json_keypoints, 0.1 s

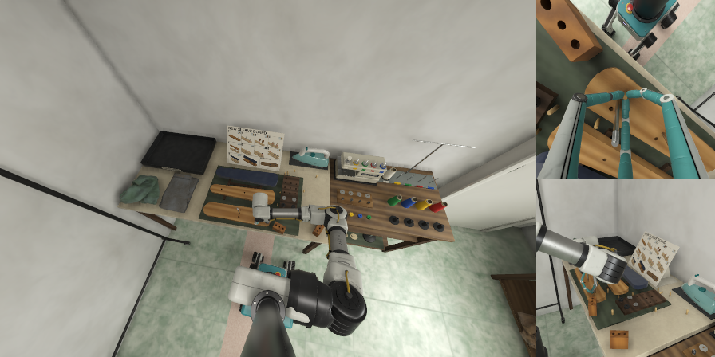R 363 143 850, -4 3 -100, -23 97 4, 4, tips 0 -9 199, 7 4 199, -7 4 199. Base. Camera 41 11 1993, 48 11 -87, 23 -97 0
{"arm": {"points": [367.2, 139.3, 969.9, 365.4, 131.5, 849.5, 359.8, 155.1, 850.5], "thumb": [0.0, -9.3, 198.7], "index": [7.5, 3.7, 198.9], "middle": [-6.9, 3.9, 199.2]}, "base": [0.0, 0.0, 0.000]}

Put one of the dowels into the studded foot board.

{"arm": {"points": [366.9, 139.1, 963.4, 365.1, 131.6, 843.1, 359.6, 154.8, 844.1], "thumb": [0.0, 2.2, 194.6], "index": [-9.8, -5.7, 190.6], "middle": [10.6, -5.8, 190.7]}, "base": [0.0, 0.1, 0.000]}
